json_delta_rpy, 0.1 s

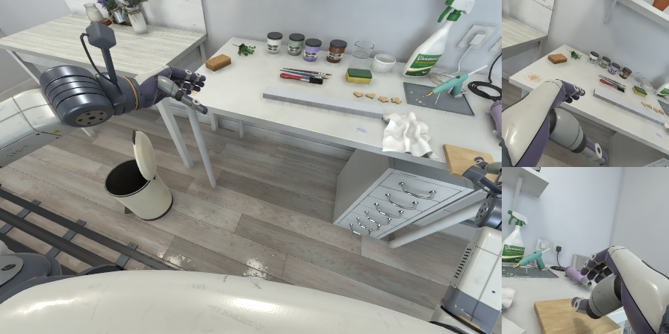R 532 -571 828, 83 -24 -50, 30 -57 76, 40, tips 15 19 125, 21 74 126, 4 74 125, -13 75 122, -28 77 110. L 504 185 950, 30 -82 -49, -94 -33 -3, 96, tips 15 12 123, 21 -106 124, 4 -106 125, -13 -107 122, -28 -104 102. Base. Camera 123 11 1205, 59 9 -81, 15 -99 0

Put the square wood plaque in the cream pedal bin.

{"right": {"position": {"x": -15.5, "y": 3.3, "z": -5.2}, "rotation": {"roll": -5.1, "pitch": -2.2, "yaw": 0.3}}}
